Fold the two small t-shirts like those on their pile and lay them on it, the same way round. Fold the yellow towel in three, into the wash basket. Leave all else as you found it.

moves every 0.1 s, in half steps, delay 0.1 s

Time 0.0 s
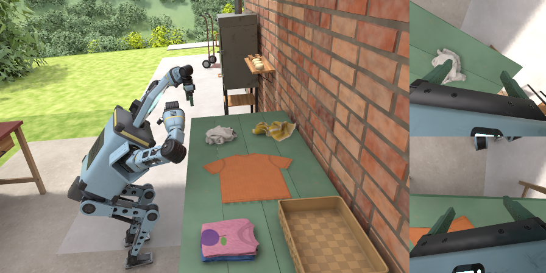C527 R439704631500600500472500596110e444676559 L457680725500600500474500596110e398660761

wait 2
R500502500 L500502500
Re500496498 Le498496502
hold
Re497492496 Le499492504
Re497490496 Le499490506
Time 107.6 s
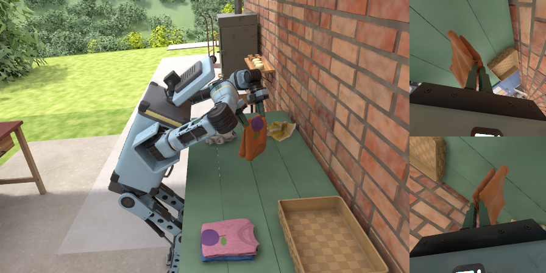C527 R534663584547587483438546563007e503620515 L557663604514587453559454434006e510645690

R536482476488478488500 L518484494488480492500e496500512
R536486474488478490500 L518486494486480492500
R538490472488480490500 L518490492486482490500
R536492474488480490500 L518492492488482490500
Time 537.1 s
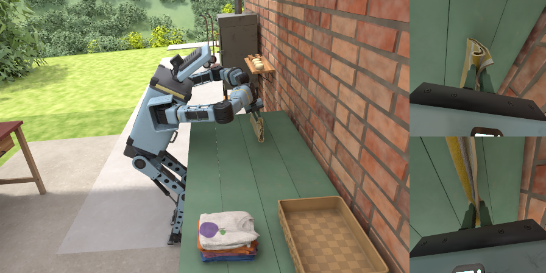C527 R563695670530595500595470503011e508650603 L562695720529596501596471503010e509649787

R524442506500502490500 L528442508500502488500
R520440506500502490500 L524438508500502490500
R518438508500500492500 L520440508502500492500e494464496
R516436508500500492500 L518438508502500490500
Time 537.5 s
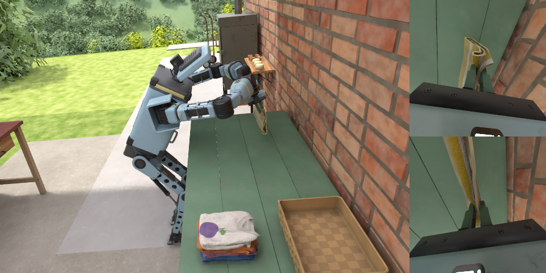C527 R568683671536593500593464501011e508644606 L568682721536593500593464502010e508644787

R514436508500502490500 L516436508500502490500
R510438510500502490500 L512438510500502490500
R508448508 L510446508
R504462506500500496500 L506462506502500494500
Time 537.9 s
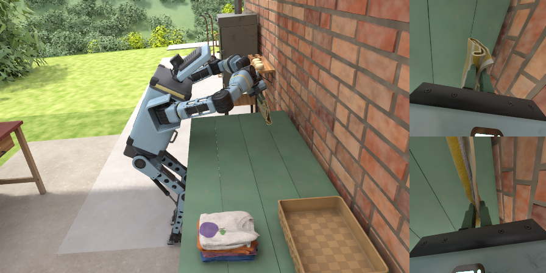C527 R571670673541591500591459501011e508638610 L571670723541591500591459501010e507637786

R502482502500500496500 L502480502
R502494500
hold
R500500500
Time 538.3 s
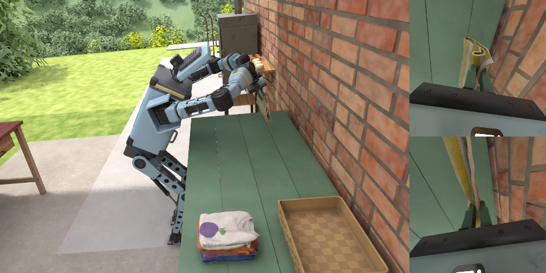C527 R572665674544590500590456501010e508635611 L571665724543590501590457501010e506635786

hold
hold
hold
hold
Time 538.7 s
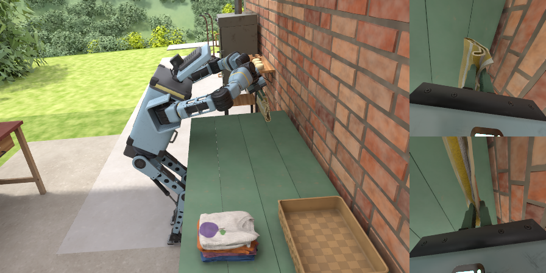C527 R572665674543590500590457501010e508635611 L571665724543590501590457501010e506635786

hold
hold
hold
hold
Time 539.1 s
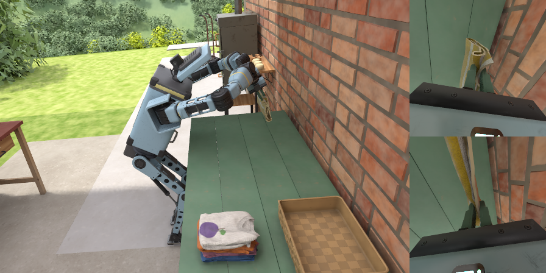C527 R572665674543590500590457501010e508635611 L571665724543590501590457501010e506635786

hold
hold
hold
hold
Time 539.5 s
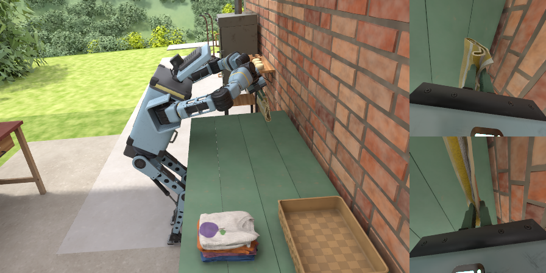C527 R572665674543590500590457501010e508635611 L571665724543590501590457501010e506635786

B500499500
B500497500
B500495500
B500493500
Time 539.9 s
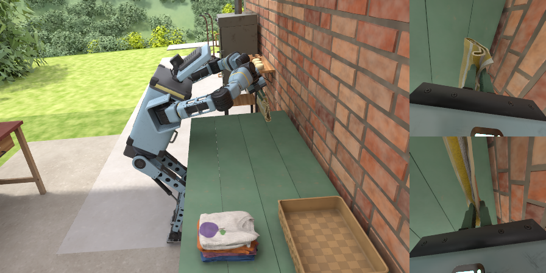C527 R572665673543590500590457501010e508635611 L571665723543590501590457501010e506635785

B500492500
B500491500
B500489500
B499487500
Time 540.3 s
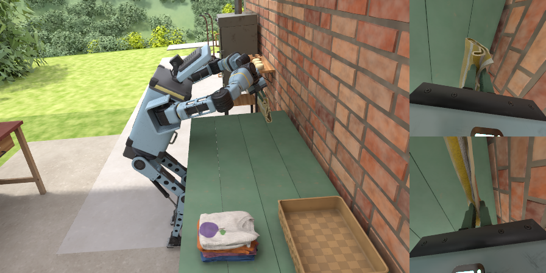C527 R572665669543590500590457501010e508635607 L571665719543590501590457501010e506635782

B499486500
B500485500
B500483500
B500482500
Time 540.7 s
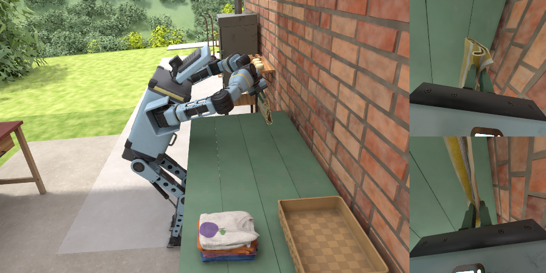C527 R571665663544590500590456501010e508635601 L571665713543590501590457501010e506635776

B499481500
B499479500
B499478500
B500476500
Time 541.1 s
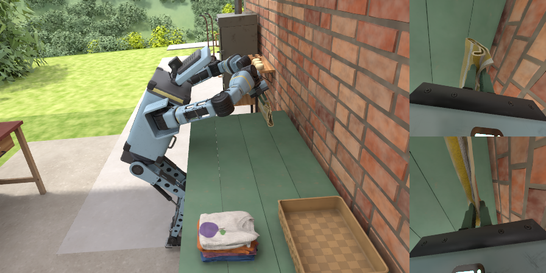C527 R571665656543590500590457501010e507635593 L571665706543590501590457501010e506635768

B500475500
B500474500
B499473500
B499472500
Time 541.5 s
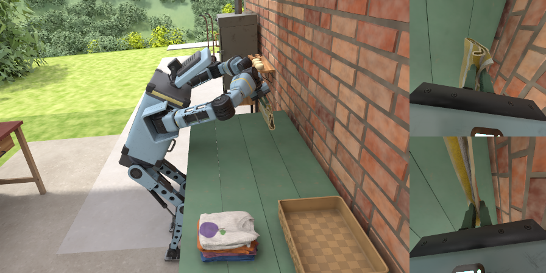C527 R571665643543590500590457501010e507635582 L571665693543590501590457501010e506635757

B499471501
B499470501
B499468500
B500467500
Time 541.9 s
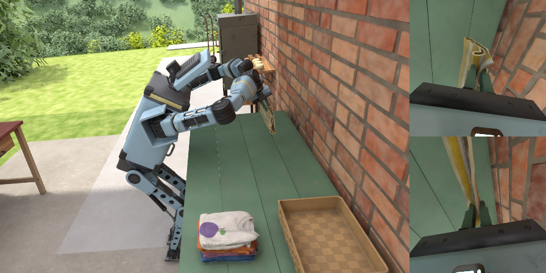C527 R571665633543590500590457501010e507635570 L570665683543590501590457501010e505635745

B500466500
B499466500
B499465500
B499464500
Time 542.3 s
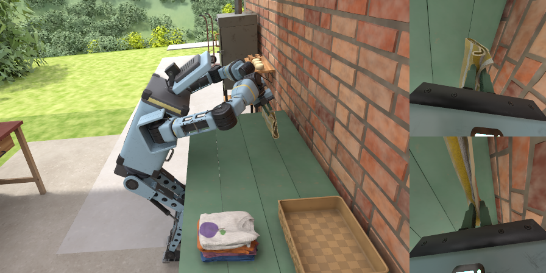C527 R571665618543590500590457501010e507635555 L570665668543590501590457501010e505635730

B499463500
B499463500
B499462500
B499461500
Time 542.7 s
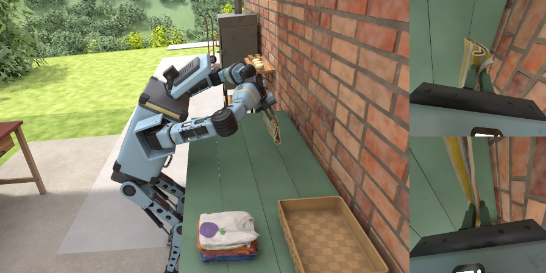C527 R570665600543590500590457501010e506635539 L570665650543590501590457501010e505635714

B499461500
B499461500
B499460500
B499460500
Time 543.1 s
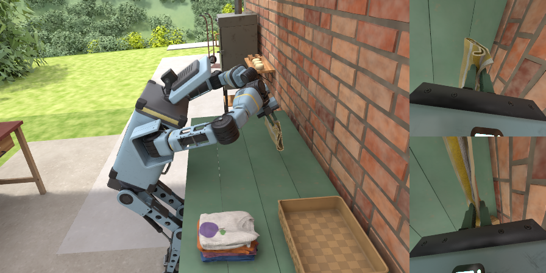C527 R570665583543590500590457501010e506635522 L569665633543590501590457501010e504635697

B499459500
B499459500
B499459501
B499459501
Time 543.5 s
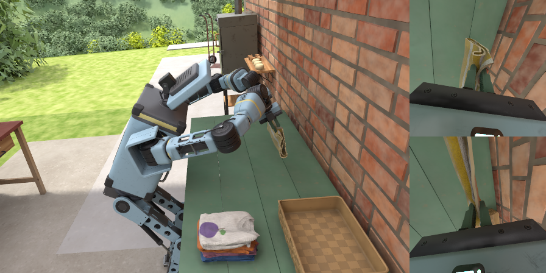C527 R569665565543590500590457501010e506635505 L569665615543590501590457501010e504635680

B499458500
B499458500
B500459500
B500459500
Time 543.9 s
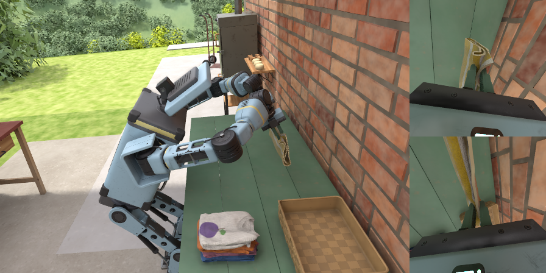C527 R569665549543590500590457501010e505635487 L569665599543590501590457501010e503635662

B499459500
B499459500
B499459500
B499460500
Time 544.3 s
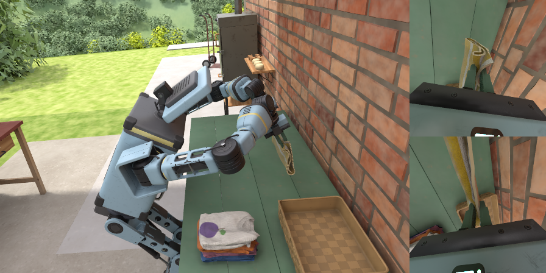C527 R569665529543590500590457501010e505635469 L568665579543590501590457501010e503635644

B499461500
B499461500
B499461500
B499461500
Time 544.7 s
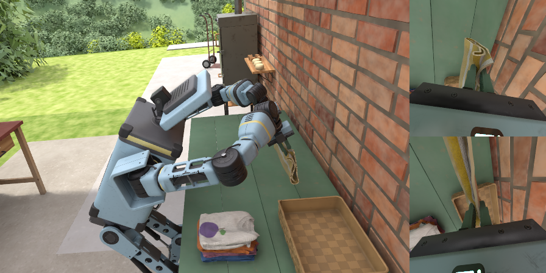C527 R569665512543590500590457501010e505635451 L568665562543590501590457501010e503635626

B499462500
B499463501
B499464501
B499464500
